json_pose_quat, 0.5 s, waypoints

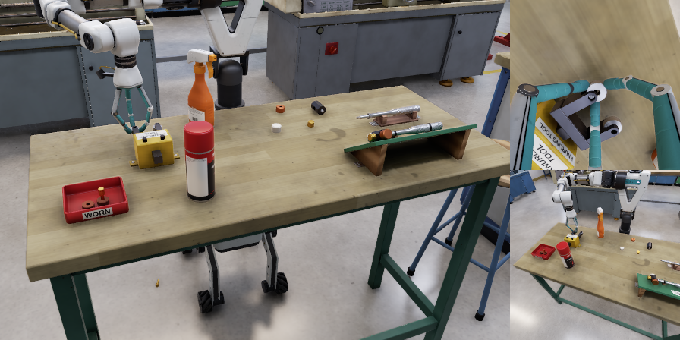R 343 -414 1036, 0 0 -100, -52 85 0, 25, tips 0 -16 199, 17 10 199, -17 10 199. Base. Camera 1678 -504 1714, -79 29 -54, 33 94 3
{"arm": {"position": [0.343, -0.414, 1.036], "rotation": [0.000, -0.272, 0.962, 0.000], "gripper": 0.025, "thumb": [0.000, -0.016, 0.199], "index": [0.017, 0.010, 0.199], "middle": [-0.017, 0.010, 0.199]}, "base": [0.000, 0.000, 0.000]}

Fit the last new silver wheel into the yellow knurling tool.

{"arm": {"position": [0.352, -0.413, 1.036], "rotation": [0.001, -0.272, 0.962, 0.000], "gripper": 0.010, "thumb": [0.000, -0.007, 0.197], "index": [0.002, 0.003, 0.194], "middle": [-0.002, 0.003, 0.194]}}
